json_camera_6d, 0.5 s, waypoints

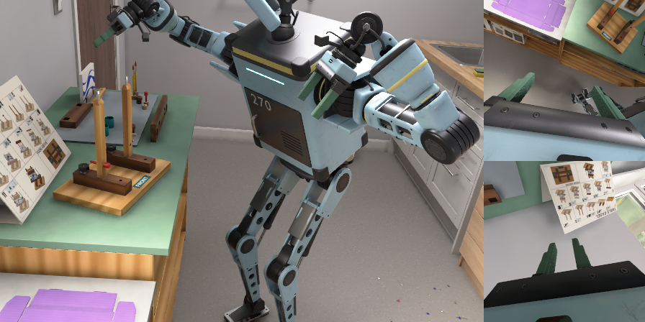R -470 -387 1575, -71 67 -21, 39 13 -91, 31. L 161 -136 1141, -57 77 30, -16 -46 87, 110. Base. Camera 765, 8 -89 -45
{"right": {"position": [-0.470, -0.387, 1.575], "rotation": [0.585, 0.731, 0.350, 0.387, 0.128, -0.913], "gripper": 0.031}, "left": {"position": [0.161, -0.136, 1.141], "rotation": [-0.807, -0.451, -0.381, -0.158, -0.458, 0.875], "gripper": 0.110}, "base": [0.000, 0.000, 0.000]}

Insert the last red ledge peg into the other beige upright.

{"right": {"position": [-0.435, -0.453, 1.715], "rotation": [0.796, 0.576, -0.186, -0.007, -0.298, -0.954], "gripper": 0.031}, "left": {"position": [0.161, -0.136, 1.141], "rotation": [-0.807, -0.450, -0.381, -0.158, -0.458, 0.875], "gripper": 0.110}, "base": [0.000, 0.000, 0.000]}
